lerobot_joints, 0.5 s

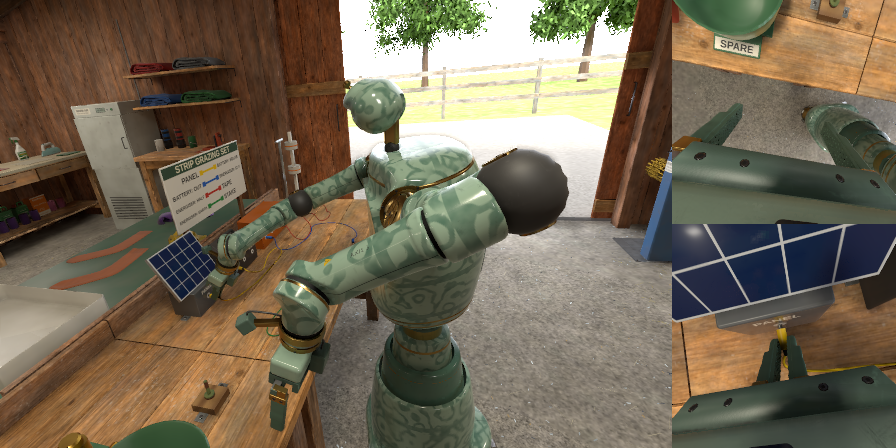R joints 77 7 -83 62 67 -90 102, 652 -64 52, 48 -14 -87, -26 -97 2, 10. L joints 37 125 -48 131 121 -54 11, 318 456 197, 23 -8 -97, -30 -95 1, 110. Torso joints 306. Base. Camera 203 870 669, 4 -92 -40, -100 0 -9
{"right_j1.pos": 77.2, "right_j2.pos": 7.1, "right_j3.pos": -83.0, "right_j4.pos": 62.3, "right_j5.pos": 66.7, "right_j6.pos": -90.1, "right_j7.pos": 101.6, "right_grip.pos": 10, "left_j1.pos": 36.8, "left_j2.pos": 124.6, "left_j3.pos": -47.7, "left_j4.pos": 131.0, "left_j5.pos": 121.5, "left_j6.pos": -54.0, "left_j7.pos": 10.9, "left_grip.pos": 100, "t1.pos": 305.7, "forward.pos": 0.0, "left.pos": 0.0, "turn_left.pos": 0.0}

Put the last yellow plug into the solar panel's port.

{"right_j1.pos": 77.9, "right_j2.pos": 5.6, "right_j3.pos": -80.3, "right_j4.pos": 56.4, "right_j5.pos": 72.5, "right_j6.pos": -90.4, "right_j7.pos": 95.4, "right_grip.pos": 0, "left_j1.pos": 36.7, "left_j2.pos": 124.6, "left_j3.pos": -47.5, "left_j4.pos": 131.1, "left_j5.pos": 121.4, "left_j6.pos": -54.0, "left_j7.pos": 11.0, "left_grip.pos": 100, "t1.pos": 305.7, "forward.pos": 0.0, "left.pos": 0.0, "turn_left.pos": 0.0}
